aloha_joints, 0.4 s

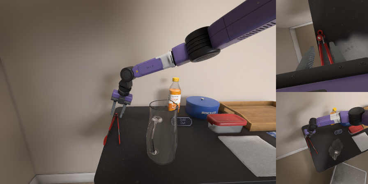R joints -63 66 -95 45 -107 49 -113, 326 719 42, -11 33 -94, 70 -65 -31, 43. Torso joints 494. Camera -87 169 381, 71 65 -29, 67 -74 0
[-1.092, 1.146, -1.655, 0.791, -1.859, 0.861, -1.975, 0.39, 0.494]

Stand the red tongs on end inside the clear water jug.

[-1.148, 1.124, -1.637, 0.681, -1.830, 0.833, -2.042, 0.03, 0.494]
